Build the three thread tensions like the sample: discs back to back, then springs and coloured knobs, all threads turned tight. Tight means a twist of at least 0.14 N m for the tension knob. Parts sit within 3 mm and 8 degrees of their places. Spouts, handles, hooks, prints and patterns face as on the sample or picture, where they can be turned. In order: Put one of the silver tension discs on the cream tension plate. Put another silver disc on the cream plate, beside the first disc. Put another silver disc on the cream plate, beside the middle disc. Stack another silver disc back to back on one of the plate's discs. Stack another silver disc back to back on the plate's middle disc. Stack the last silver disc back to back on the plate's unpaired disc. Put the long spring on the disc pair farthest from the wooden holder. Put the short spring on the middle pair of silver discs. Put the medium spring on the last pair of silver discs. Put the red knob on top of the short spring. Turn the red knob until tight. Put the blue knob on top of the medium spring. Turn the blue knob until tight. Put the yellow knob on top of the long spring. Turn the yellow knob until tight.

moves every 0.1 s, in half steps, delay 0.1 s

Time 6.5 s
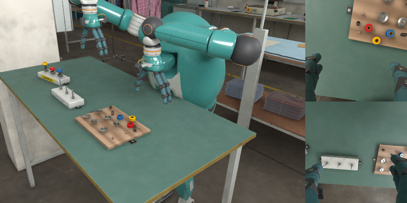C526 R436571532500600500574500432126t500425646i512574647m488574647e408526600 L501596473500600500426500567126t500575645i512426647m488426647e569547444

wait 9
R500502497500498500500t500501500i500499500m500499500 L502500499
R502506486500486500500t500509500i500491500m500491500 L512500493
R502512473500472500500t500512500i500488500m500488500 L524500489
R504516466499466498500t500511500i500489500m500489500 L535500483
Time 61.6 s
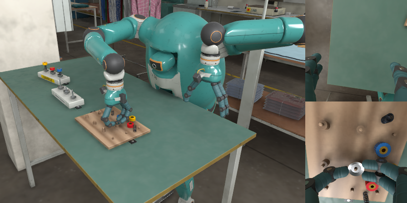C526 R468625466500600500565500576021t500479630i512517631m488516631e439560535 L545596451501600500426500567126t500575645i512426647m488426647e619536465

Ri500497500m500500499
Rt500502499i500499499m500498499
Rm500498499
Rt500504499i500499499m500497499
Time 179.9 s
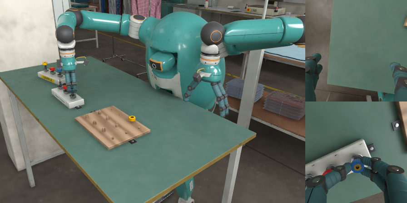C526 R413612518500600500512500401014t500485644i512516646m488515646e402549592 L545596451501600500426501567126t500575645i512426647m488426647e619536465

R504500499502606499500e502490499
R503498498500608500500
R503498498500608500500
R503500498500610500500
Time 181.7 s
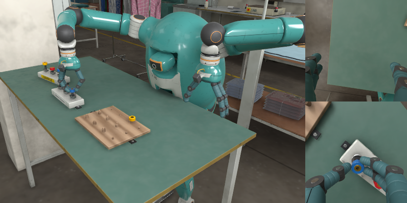C526 R414611517500600500400500509019t500482644i512516646m488521647e403546591 L545597451501600500426500567126t500575645i512426647m488426647e619536465

R548470473501468502500i500504500m500501500
R560488464501464502500t500497501i500505501
R565502460500462500500t500497501e512498450
R566510462500462500500e516498445
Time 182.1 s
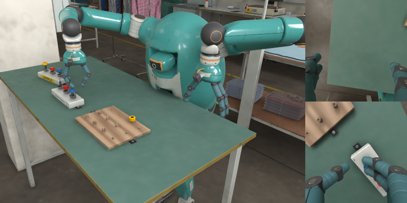C526 R423604512500600500401500488025t500479644i512520646m488523647e405544585 L546596451501600500426501567126t500575645i512426647m488426647e619536465

R566512462500464500500i500502500
R565514463499464498500t500499500
R566512462499464498500
R565512463500464500500t500499500
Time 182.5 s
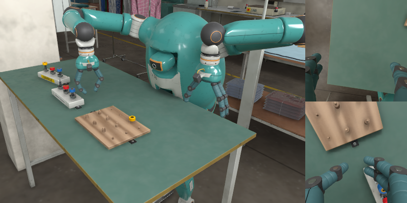C526 R438607504500600500408500461029t500477645i512522646m488523647e408545573 L546597451501600500426501567126t500575645i512426647m488426647e619536465

R565512460500464500500
R566512462500464500500
R566512462500462500500e534504446
R566512462499462498500
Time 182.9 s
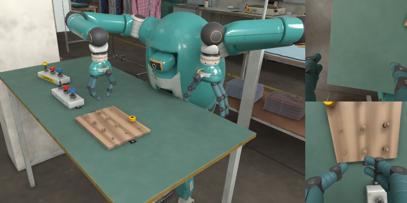C526 R454610494500600501425500434030t500476645i512523646m488523647e417547557 L545596451501600500426501567126t500575645i512426647m488426647e619536465

R565512460499464498500
R566514462498464501500
R565514463498464501500
R565514463500464500500
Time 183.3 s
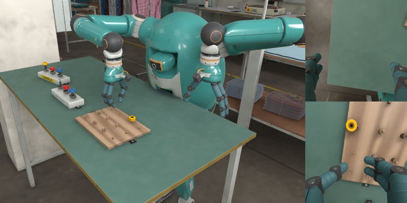C526 R467613487500600500443500418030t500476645i512523646m488523647e424549548 L545596451501600500426501567126t500575645i512426647m488426647e619536465

R560516464499466498500
R548520471499470498500
R531522481500468500500e527508479
R514514492500448500500e513504490
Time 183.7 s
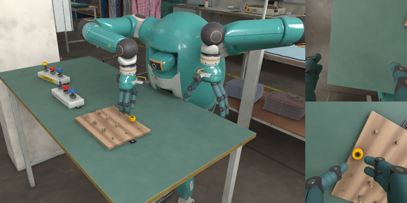C526 R480616479500600500466500406030t500476645i512523646m488523647e434553538 L546596451501600500426501567126t500575645i512426647m488426647e619536465

R503504498497426500500e502504499
R498500501497418500500
R497500500500414500500
R497502500500414500500
